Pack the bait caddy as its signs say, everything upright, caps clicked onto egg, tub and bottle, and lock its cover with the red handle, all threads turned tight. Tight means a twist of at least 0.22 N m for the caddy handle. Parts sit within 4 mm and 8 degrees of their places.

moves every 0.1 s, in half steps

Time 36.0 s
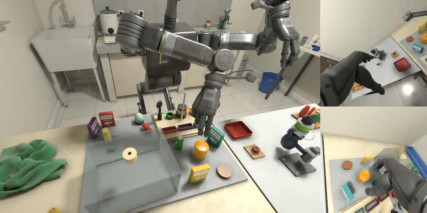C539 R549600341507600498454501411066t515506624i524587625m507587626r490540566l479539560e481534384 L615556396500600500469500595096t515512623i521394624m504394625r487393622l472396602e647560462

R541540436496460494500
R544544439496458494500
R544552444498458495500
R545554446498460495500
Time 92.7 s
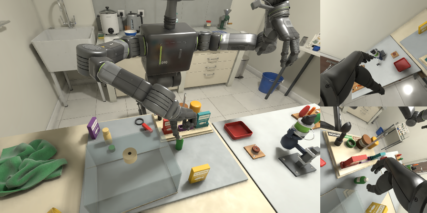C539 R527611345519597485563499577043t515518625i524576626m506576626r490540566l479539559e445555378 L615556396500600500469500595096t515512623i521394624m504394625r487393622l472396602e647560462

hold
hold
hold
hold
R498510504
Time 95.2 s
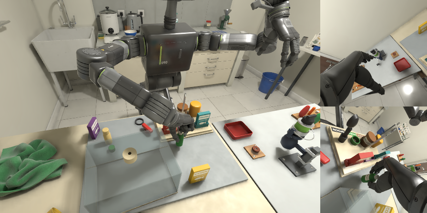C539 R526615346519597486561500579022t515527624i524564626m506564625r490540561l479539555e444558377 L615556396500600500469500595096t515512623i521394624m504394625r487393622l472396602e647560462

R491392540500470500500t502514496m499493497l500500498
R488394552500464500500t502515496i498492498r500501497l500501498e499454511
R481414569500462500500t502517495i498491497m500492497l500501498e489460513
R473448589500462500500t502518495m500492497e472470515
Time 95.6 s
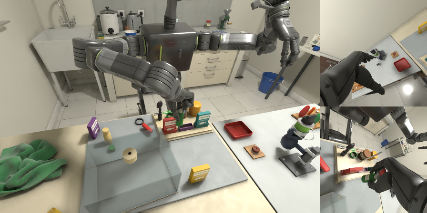C539 R524595356522597490542500591022t515527624i524564626m506564625r490541558l479540552e443549380 L615556396500600500469500595096t515512623i521394624m504394625r487393622l472396602e647560462

R468484605502462501500i499490497r499501499l500501499
R467516606503464499500
R475544599503464499500
R486568587503466499500r500501499
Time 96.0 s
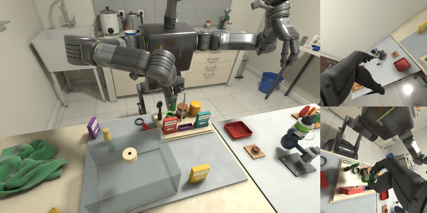C539 R519597377524597496518500598021t515527624i524564625m506564625r490542557l478541551e436549382 L615556396500600500469500595096t515512623i521394624m504394625r487393622l472396602e647560462

R495576564502470501500
R502572541502476501500
R503552521500484500500
hold
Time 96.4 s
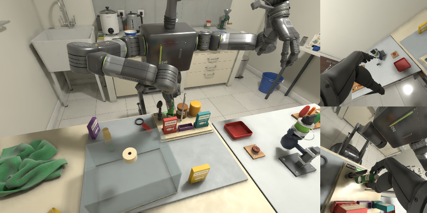C539 R519611386524597501501499600021t515527624i524564625m506564625r490542556l478541551e437555380 L615556396500600500469500595096t515512623i521394624m504394625r487393622l472396602e647560462

R499504502
hold
hold
hold
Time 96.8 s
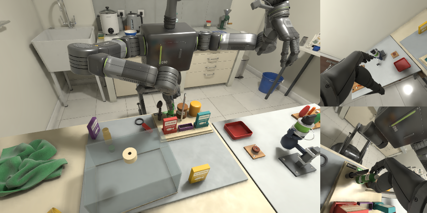C539 R519611386524597501500499600021t515527624i524564625m506564625r490542556l478541551e438555380 L615556396500600500469500595096t515512623i521394624m504394625r487393622l472396602e647560462

R498502499502500501500
R496508498503500504500
R496510498
R498510499
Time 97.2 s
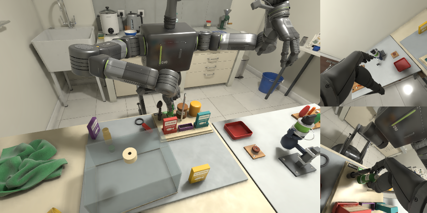C539 R518613386523597502500498600021t515527624i524564625m506564625r490542556l478541551e438556380 L615556396500600500469500595096t515512623i521394624m504394625r487393622l472396602e647560462

R499510502
R499510502
R499510502
R499510502
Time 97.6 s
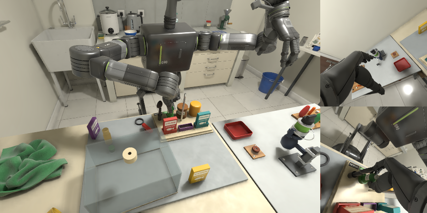C539 R519616386523597502500498600021t515527624i524564625m506564625r490542556l478541551e439557379 L615556396500600500469500595096t515512623i521394624m504394625r487393622l472396602e647560462

R499512502
R499512502
R497510501
R497508501
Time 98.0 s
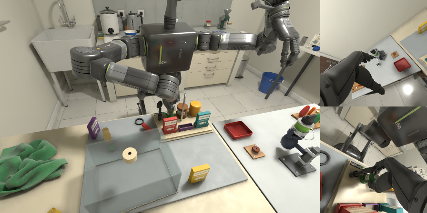C539 R519618386523597502500498600021t515527624i524564625m506564625r490542556l478541551e439558379 L615556396500600500469500595096t515512623i521394624m504394625r487393622l472396602e647560462

hold
R499500502
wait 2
Rt502512497i498494498m500495498
R499498502t500503500i500498500m500499500
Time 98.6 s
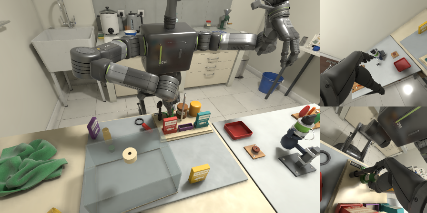C539 R519618386523597502500498600022t515527624i524564625m506564625r490542556l478541551e439559379 L615556396500600500469500595096t515512623i521394624m504394625r487393622l472396602e647560462

R499496502t500499500i500501500m500501500
Rt500499500i500501500m500501500
R497496501t500498500i500502500m500502500
R497490501t500498500i500503500m500503500e502490501
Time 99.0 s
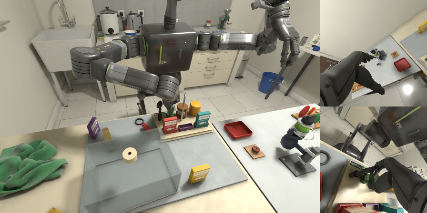C539 R519618386523597502500498600026t515525625i524566626m506566626r490542556l478541551e439558379 L615556396500600500469500595096t515512623i521394624m504394625r487393622l472396602e647560462

R497468501t500494500i500507500m500507500r500499502l500499501
R497444501t500494500i500508500m500508500r500497503l501497503
R483422498500506500500r500499506l500498505
R464410496501514503500t501500500i499501500m500501500r500499504l500499503
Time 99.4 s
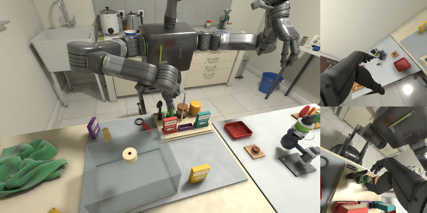C539 R517607385523597501502498600040t515519625i524574626m506574626r490540561l478539555e437554380 L615556396500600500469500595096t515512623i521394624m504394625r487393622l472396602e647560462

R440418486501522503500t501500500i499500500m500500499r500500503l500500502
R423436475501530503500r500500502l501500502
R411464460500534500500r500500502
R407488449499534502500m500500501r500500502e423506547
